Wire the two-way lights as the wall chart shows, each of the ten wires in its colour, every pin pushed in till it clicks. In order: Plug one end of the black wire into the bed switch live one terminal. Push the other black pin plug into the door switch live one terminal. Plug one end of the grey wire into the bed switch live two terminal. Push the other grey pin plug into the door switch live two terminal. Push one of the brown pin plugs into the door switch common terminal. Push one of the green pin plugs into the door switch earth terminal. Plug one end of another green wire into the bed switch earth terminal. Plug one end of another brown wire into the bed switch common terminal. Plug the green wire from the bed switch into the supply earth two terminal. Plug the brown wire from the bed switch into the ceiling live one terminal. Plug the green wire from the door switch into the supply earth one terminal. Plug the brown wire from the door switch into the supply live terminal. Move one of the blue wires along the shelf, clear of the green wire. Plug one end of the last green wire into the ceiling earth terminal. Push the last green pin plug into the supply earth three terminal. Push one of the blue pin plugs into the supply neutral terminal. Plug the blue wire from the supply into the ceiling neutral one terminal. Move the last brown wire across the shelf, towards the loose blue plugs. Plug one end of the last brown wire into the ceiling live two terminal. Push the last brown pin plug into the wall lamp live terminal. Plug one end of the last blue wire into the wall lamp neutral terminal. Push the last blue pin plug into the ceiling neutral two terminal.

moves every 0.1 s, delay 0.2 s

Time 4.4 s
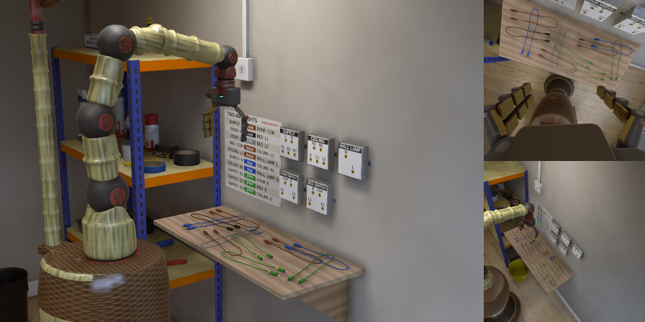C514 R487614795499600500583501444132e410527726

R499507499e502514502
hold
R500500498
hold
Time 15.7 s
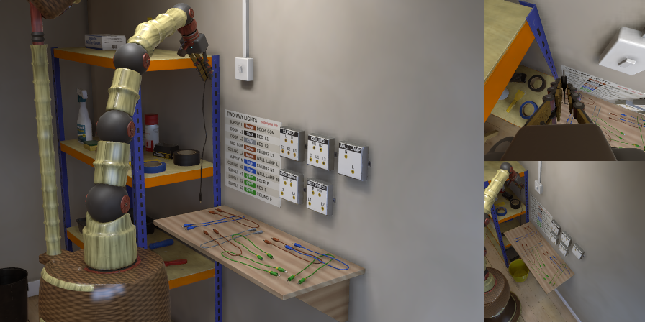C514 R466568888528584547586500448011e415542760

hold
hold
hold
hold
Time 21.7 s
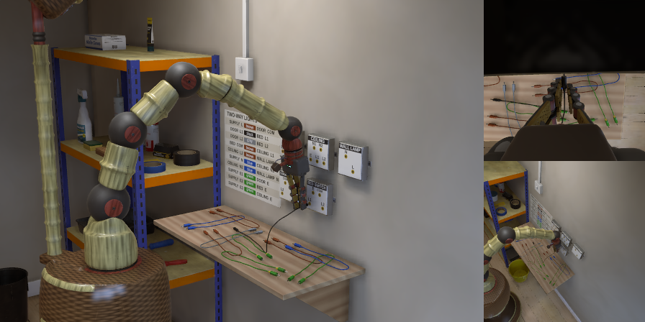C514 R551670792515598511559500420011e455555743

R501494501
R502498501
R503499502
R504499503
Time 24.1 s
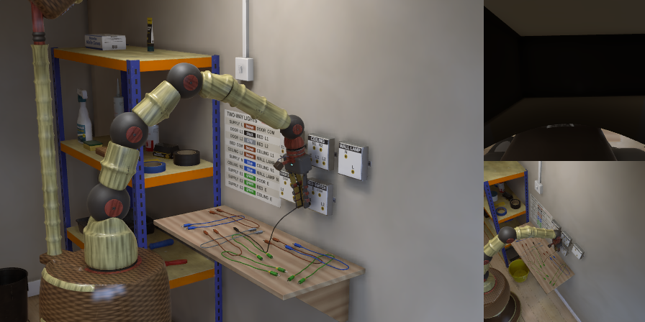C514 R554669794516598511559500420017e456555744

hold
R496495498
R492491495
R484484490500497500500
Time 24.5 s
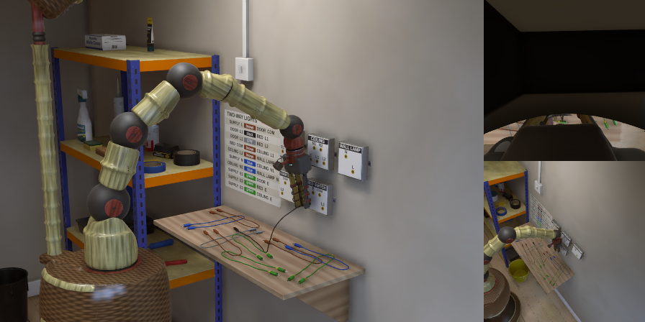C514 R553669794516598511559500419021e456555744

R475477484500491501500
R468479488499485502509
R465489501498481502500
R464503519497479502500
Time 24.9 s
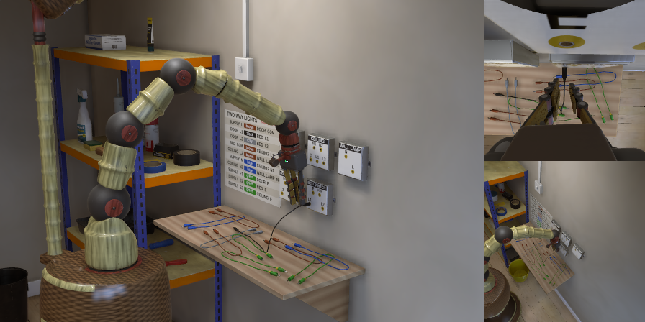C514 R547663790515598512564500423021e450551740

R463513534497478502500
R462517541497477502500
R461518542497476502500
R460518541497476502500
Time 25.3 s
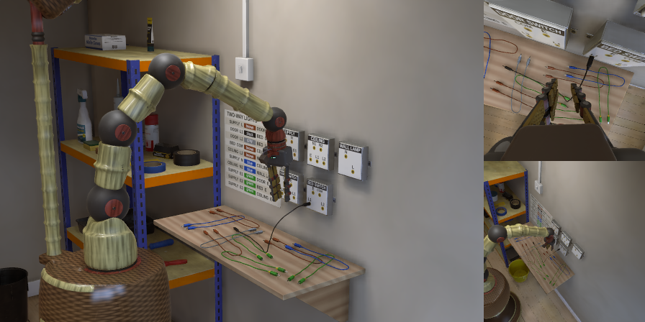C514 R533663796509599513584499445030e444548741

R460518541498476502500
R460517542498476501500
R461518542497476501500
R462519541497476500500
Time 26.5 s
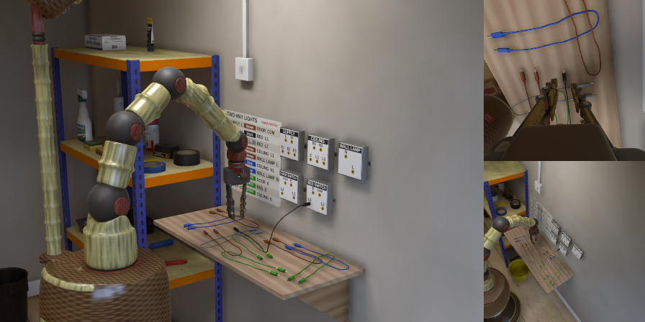C514 R495694837499600502592500539030e442561769

R501498499
hold
hold
hold
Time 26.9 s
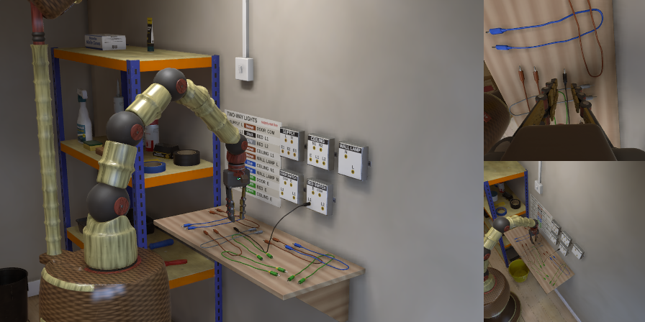C514 R494695837499600502591500541030e443562770

R500498497
hold
hold
hold
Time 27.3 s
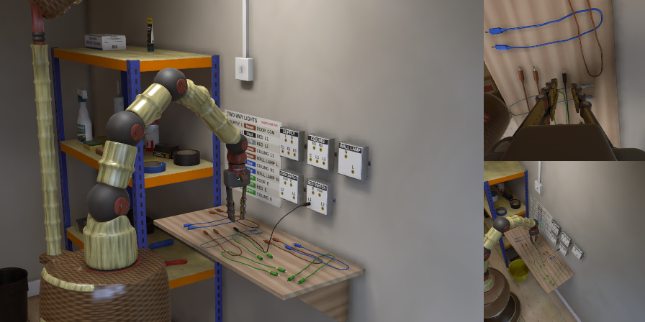C514 R495695837499600502591500541030e443562769

R501506499501500500488
R501514498
R501523498500499500500
R501525498
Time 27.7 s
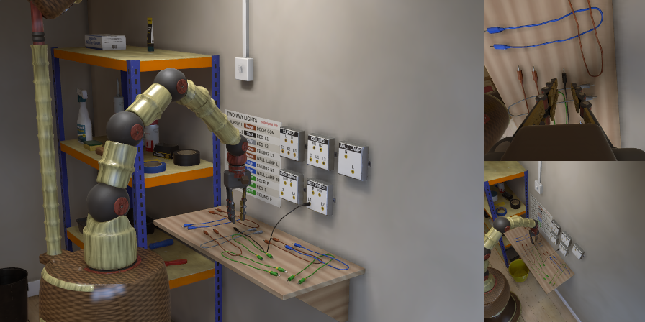C514 R495697837499600503591500540030e443562770

R500521499
R500512499
R499504499
R499504499501500500482
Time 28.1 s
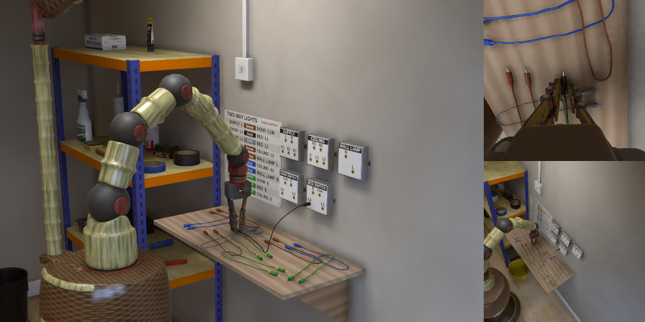C514 R495706836498600502591501541018e446567773

hold
R501503499
hold
hold
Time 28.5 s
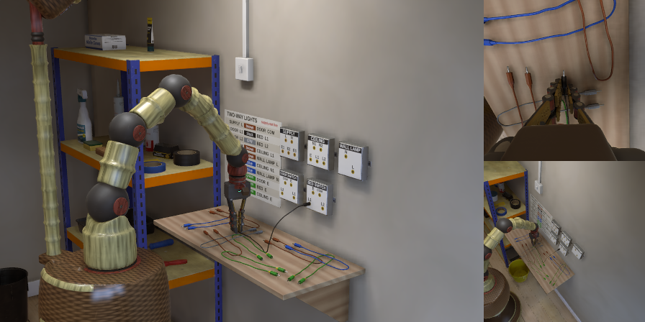C514 R495707836498600502591501541012e446567773

hold
hold
hold
R501496498
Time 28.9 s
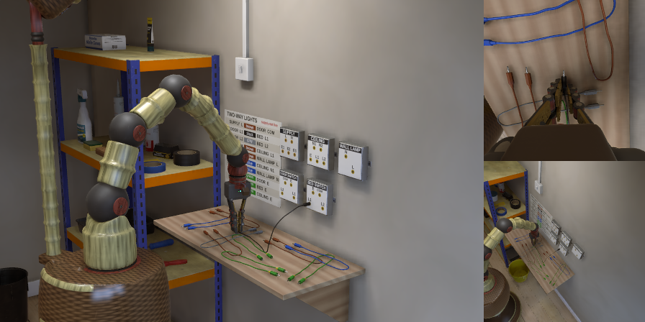C514 R495707836498600502591501541011e447568773

R502487497501501499500
R501471496501506500500
R502458495502513500500
R508456488503521501500
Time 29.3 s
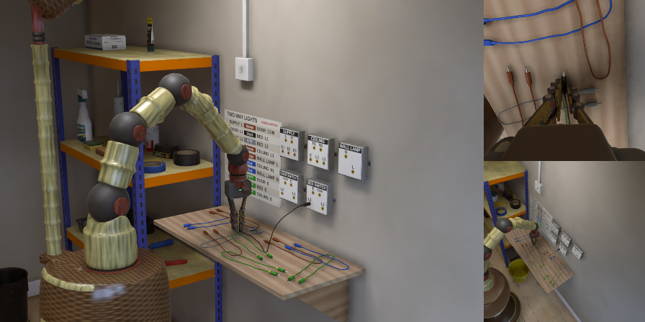C514 R496704836499600503592500540011e446566772

R517462481503527501500
R527466475503530501500
R531469472504531501500
R532469469504531500500
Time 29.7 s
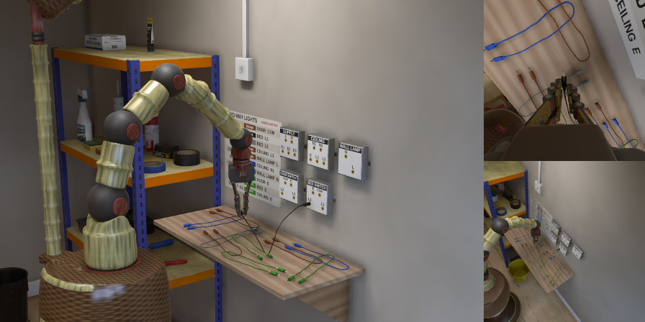C514 R501687831500600507600500508011e442558763

R531468469503532499500
R531467470503532498500
R531469470503531498500
R531471471503530498500
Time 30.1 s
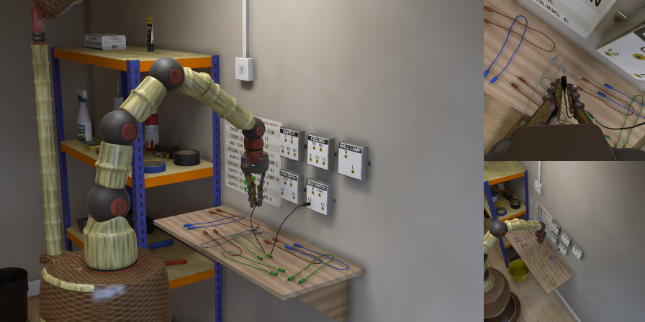C514 R515674818504599512592501461011e442552752

R531475474502529497500
R531490484501523497500
R529507495501516498500
R521516504500508499500
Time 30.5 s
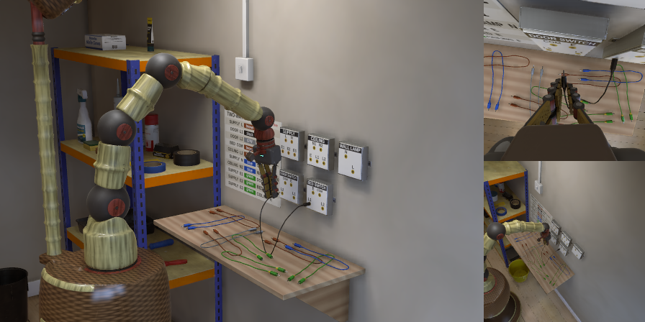C514 R528663807513598513567500426011e441548745

R513514506
R504506503500500499500
hold
hold
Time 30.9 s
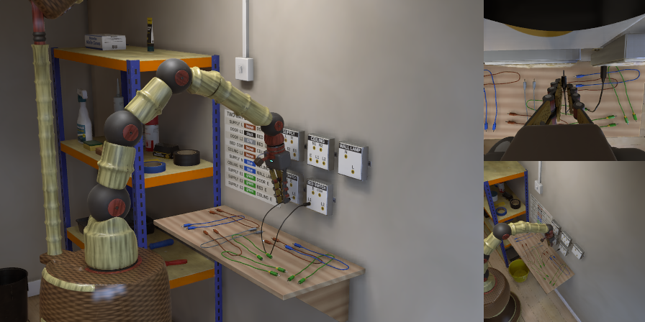C514 R537670808515598511559500419011e448552748

hold
hold
hold
R498499501
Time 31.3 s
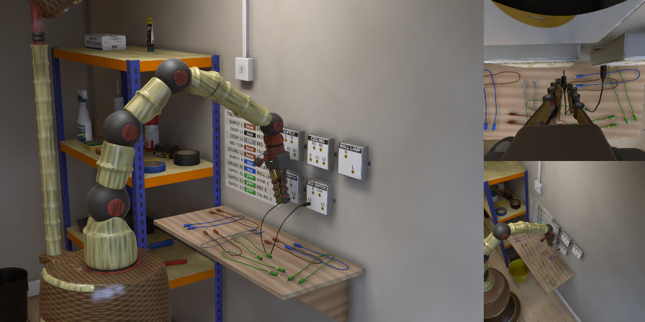C514 R537669808515598511559500419011e448553748

hold
hold
hold
R500498501500501500500
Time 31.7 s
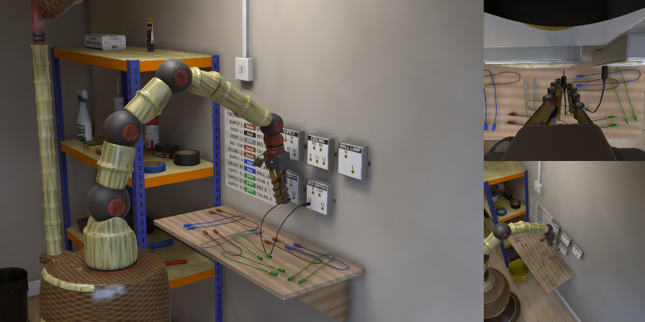C514 R537669808515598511559500420011e448553748

R502498503
R502498503500501500500
R502499502
R501498501
R501497501
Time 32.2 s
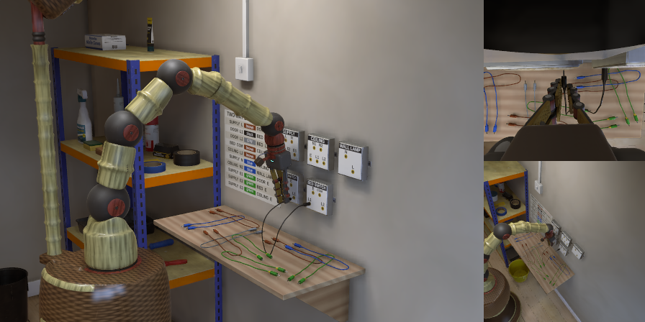C514 R538669809515598511558500419011e449553749

R501496501
R500496501
R500494501
R500493501501500499500
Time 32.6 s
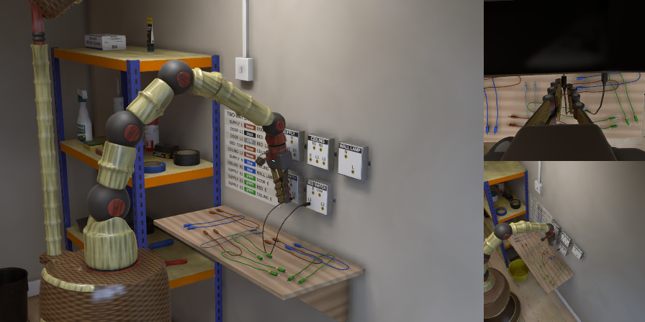C514 R538669810515598511558500419011e449554749

R500492501
R500492500
R500492500
R500493500
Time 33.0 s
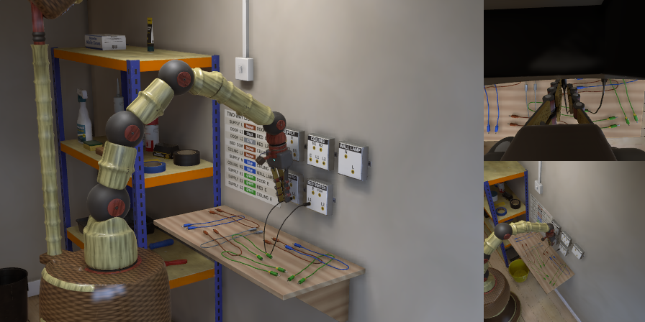C514 R538668810514598511558500419011e449554749

R500495501
R501498501
R502499502
R504499503
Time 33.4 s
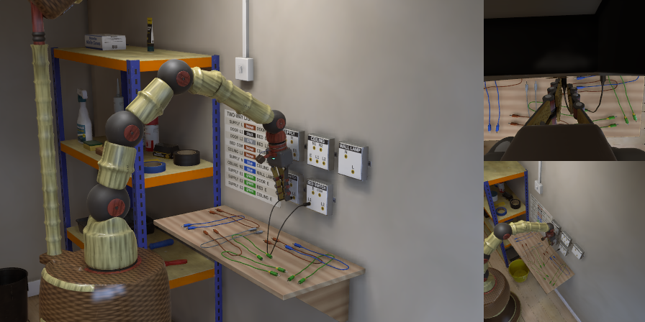C514 R538667810515598511558500419011e449553749

R505499504
R505499504
R505499504
R506499505
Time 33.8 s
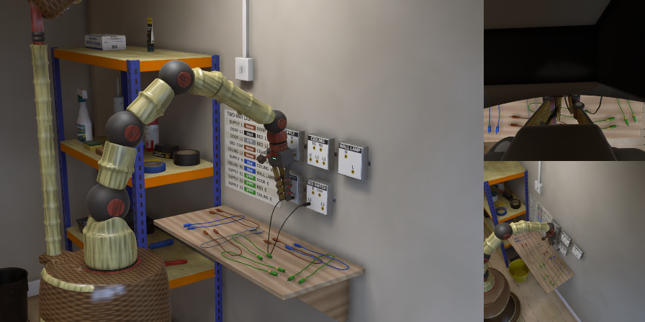C514 R540667811515598511558500419011e450554750

R508498506
R507498506
R506497505
R505497504
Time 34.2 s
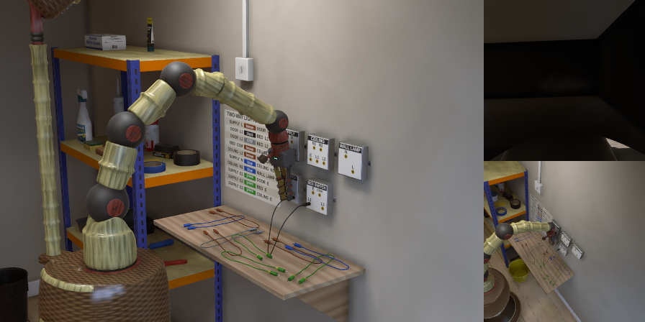C514 R541668811514598510558500419011e452555751

R502498502
R499498500
R498498499
hold
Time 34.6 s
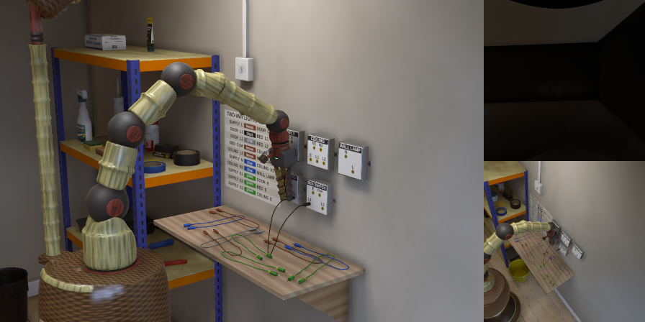C514 R541668811514599510558500419011e452556751

hold
R498497500500500499510
hold
hold
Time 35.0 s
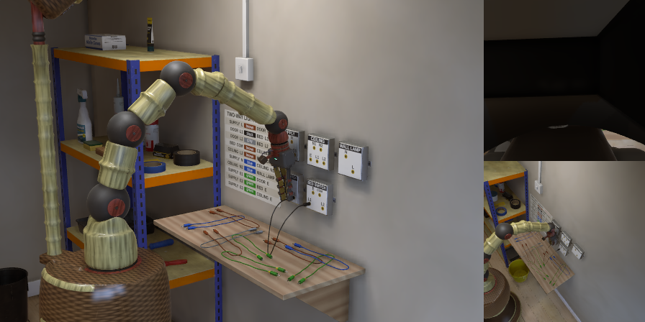C514 R541668811515598511558500419011e451555750

R499497500501500500500
hold
R498498499
R498499499
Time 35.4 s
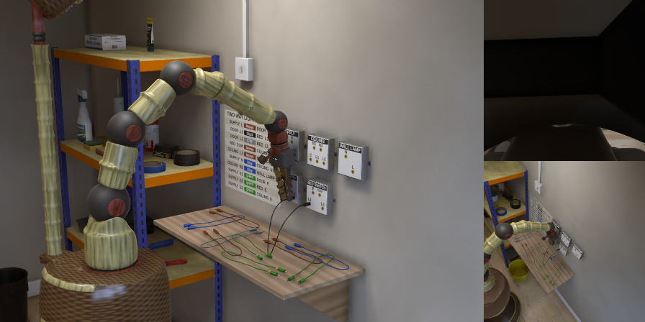C514 R541668812515598511558500418013e450554750

hold
R497496498
R492492495
R485485490
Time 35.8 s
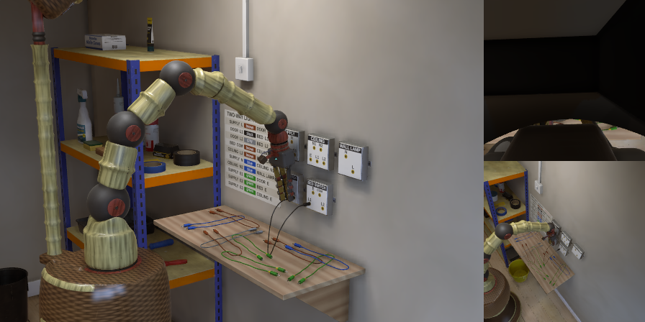C514 R541668811515598511558500419021e450554750

R476478484499501501500
R469479488498501502509
R465488502498502503500
R464501520498502503500
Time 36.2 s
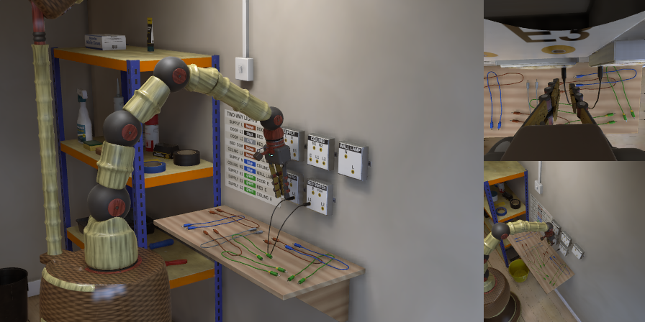C514 R535663808515598511557500418021e444550746

R463511535498502504500
R461517543498502504500
R459517546498502504500
R460520543498503504500
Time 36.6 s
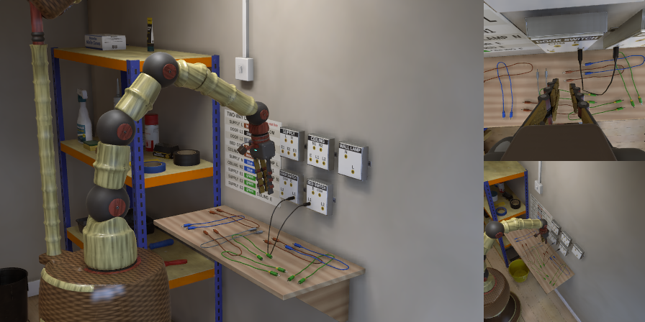C514 R520662814512599508555500417027e439548748

R465529537498503504500
R477540526499502504500
R492549511499502504500
R509547497500502503500
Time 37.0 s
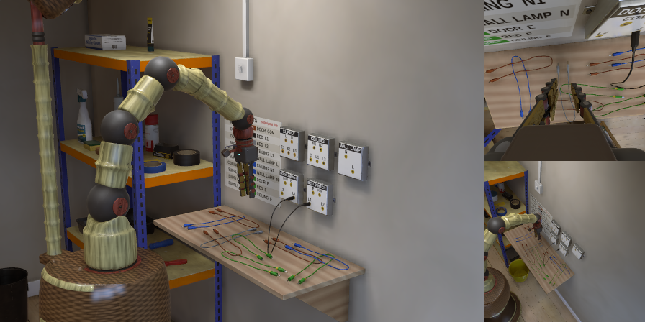C514 R504672832507600503552499414030e438553760

R523537487500501502500
R528523485
R522512488
R512504492
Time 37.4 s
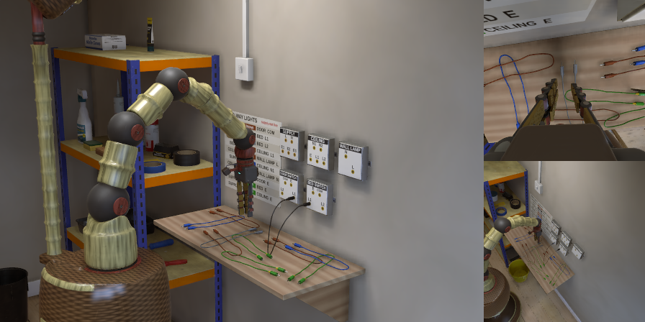C514 R506691834502600501550499413030e446562768

R504500497
R501498499
hold
hold
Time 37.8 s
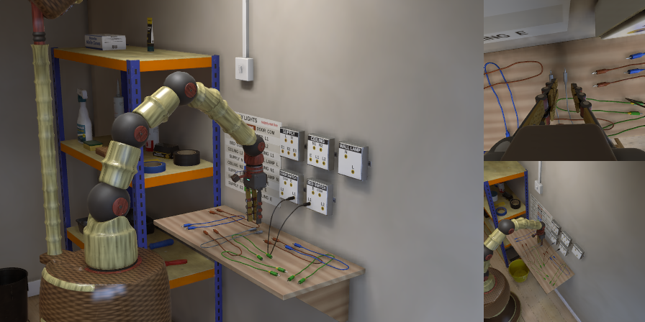C514 R512695831502600501550500413030e450565768

hold
hold
R499498498
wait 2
R500498499
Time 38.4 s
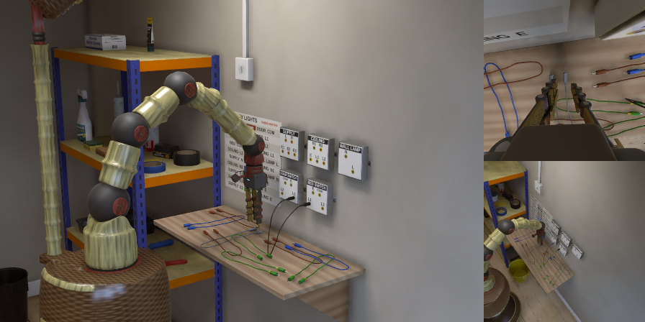C514 R512695831502600501550500413030e450564768

hold
R500499499500500500488
R499506499
R499513498
R499522498500499500500
R500525498
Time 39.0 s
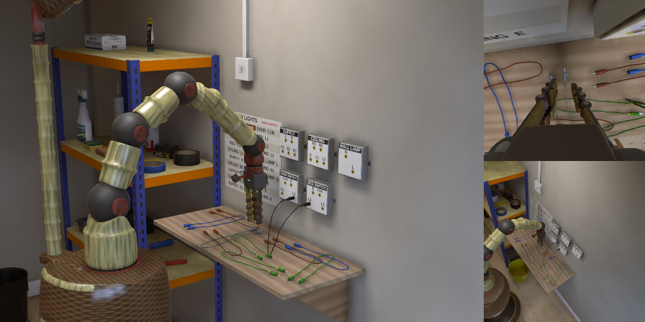C514 R513696830502600501550500413030e451565768

R499521498
R499512499
R499504499
hold
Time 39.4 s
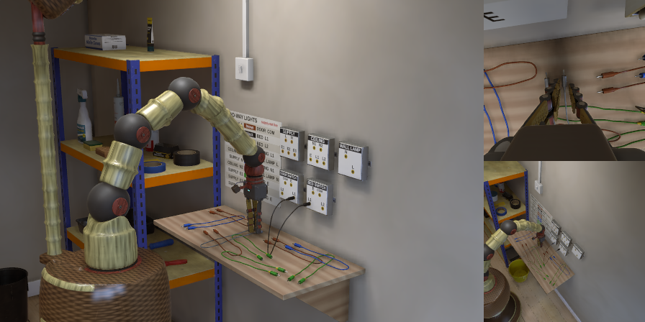C514 R513706830502600501551500414018e453569771

R499500499500500500482
hold
hold
hold
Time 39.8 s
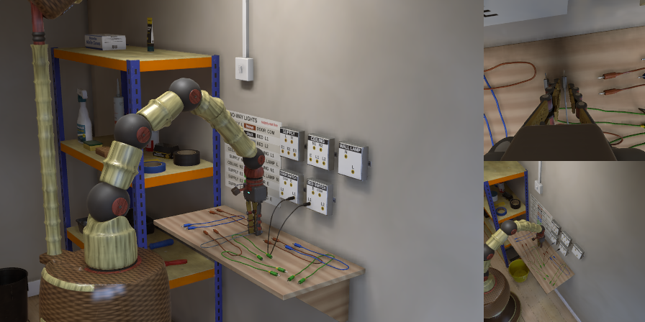C514 R512707830502600501550500414018e454570771

R500499498
hold
hold
hold
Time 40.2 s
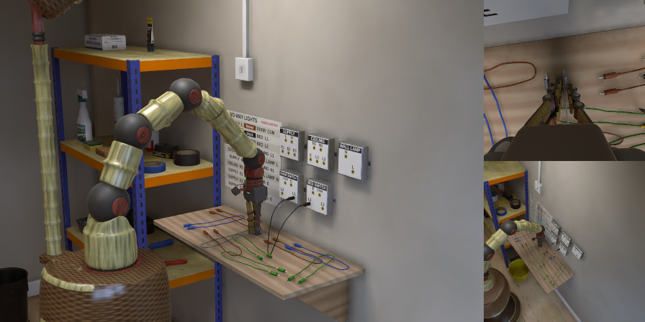C514 R512707830502600501550500414011e454570771

hold
hold
R498492499
R496484499
R487476503
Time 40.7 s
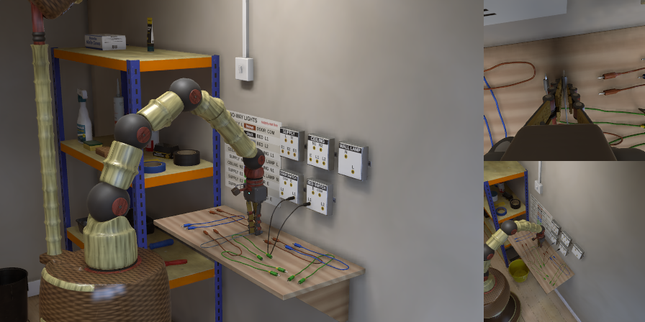C514 R513707830502600501551500414011e454570771

R477472508
R472467511
R473461511501499499500
R484451506
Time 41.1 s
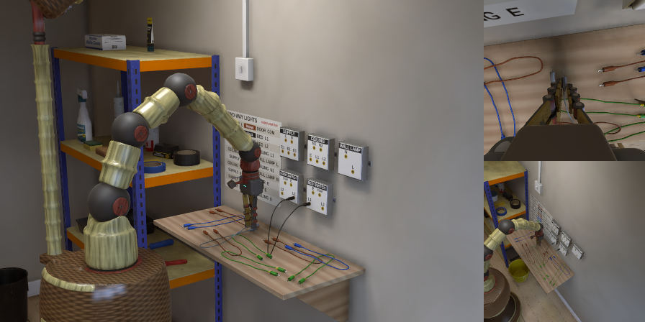C514 R507699831503600501551500414011e449565769

R496443499501499499500
R510441487502498498500
R521446474502498498500
R531458462501498498500
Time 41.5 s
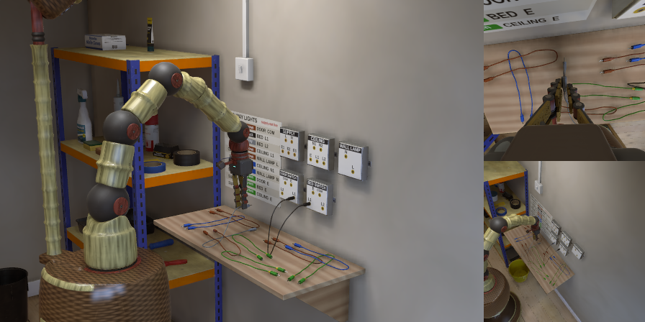C514 R500680834505600503552500414011e439555763

R538471454501498498500
R541484450501499498500
R542491448501499497500
R542496448500499497500
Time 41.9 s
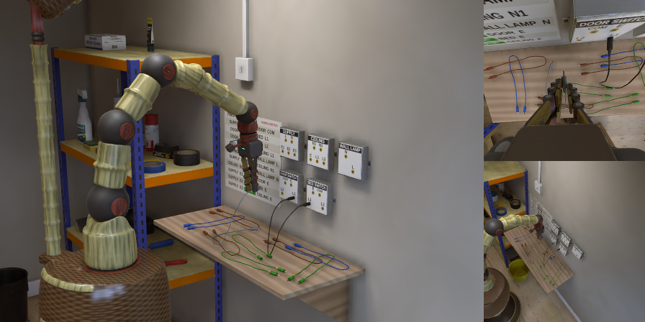C514 R512662820508600506555501416011e437548751

R542498448500498497500
R542498448501498497500
R541499448501499496500
R541500450501499496500
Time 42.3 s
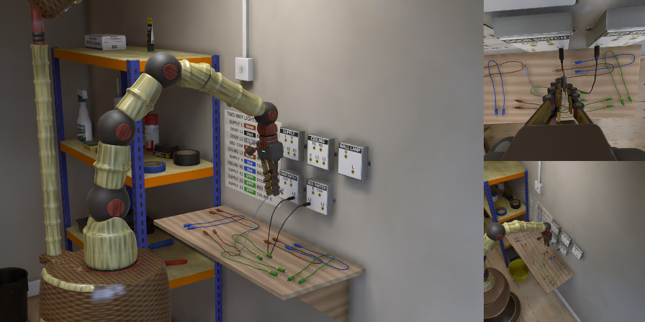C514 R530660799510599508556501417011e441547742

R540503455
R536513471500499498500
R531522489500499498500
R521522501
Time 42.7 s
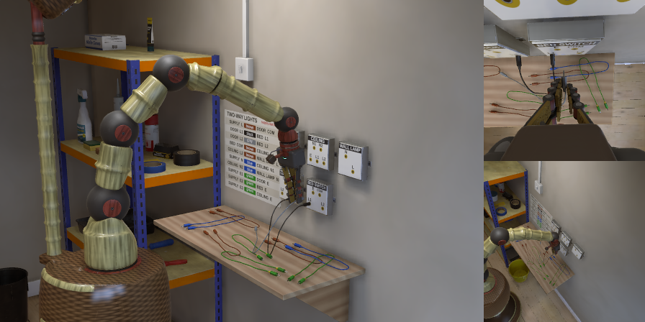C514 R548660778514598511558501419011e449549735

R511515505
R503505504
R498500501
hold
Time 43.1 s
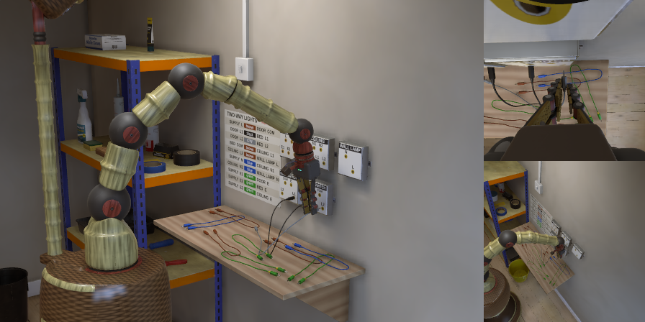C514 R559669776515598511559500419011e458555737

hold
hold
hold
hold
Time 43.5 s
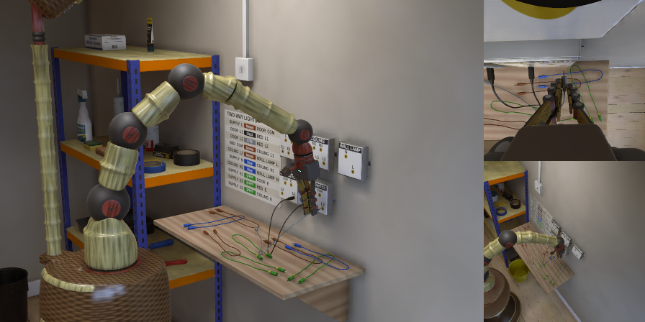C514 R559669776515598511559500419011e458555737

R498498501
hold
hold
hold
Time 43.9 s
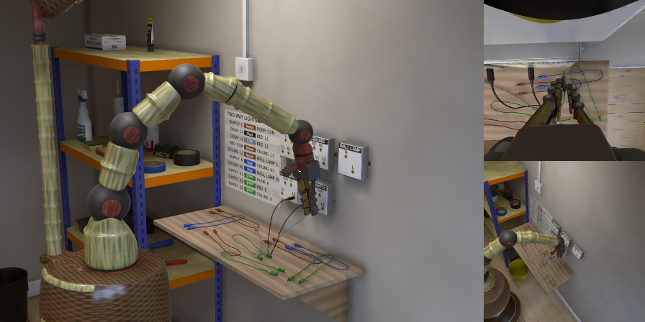C514 R559670777515598511559500419011e458555737

R500498501
R502498502
R503499503
R503498503
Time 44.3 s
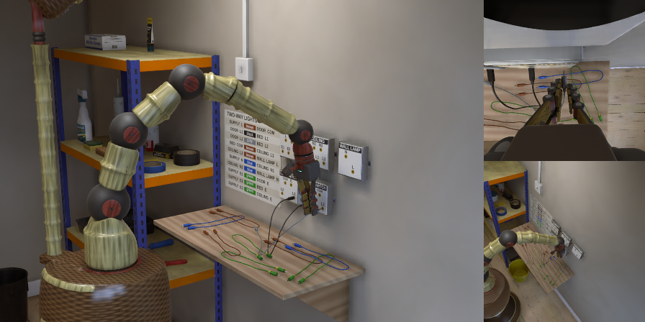C514 R559670777515598511559500419011e459556737

R502498502
R501497501
R500496501
R500495501
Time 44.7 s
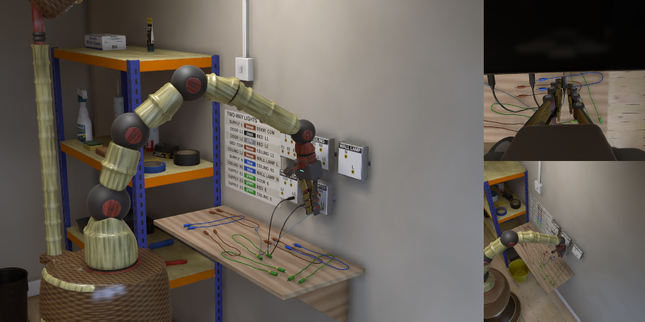C514 R561670778515598511559500419011e460557738

R499494501
R499492501
R499491500
R500491500
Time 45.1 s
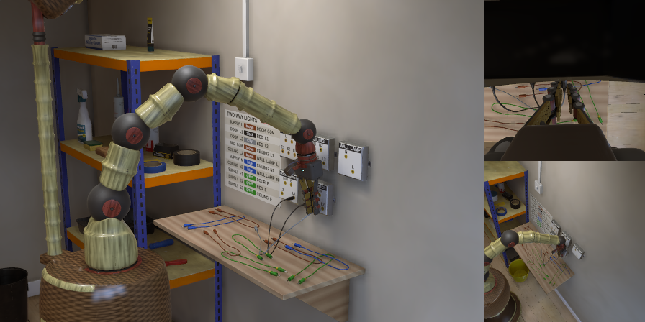C514 R561669778514598511559500419011e460557738

R500494500
R501497501
R503498502
R504498503
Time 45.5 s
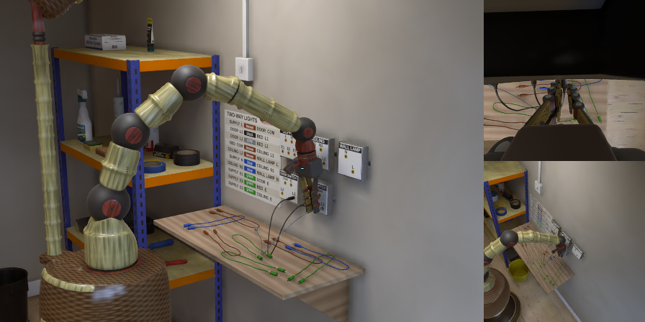C514 R561668778515598511559500419011e460557738

R505498504
R504498503
R505498504
R507499505
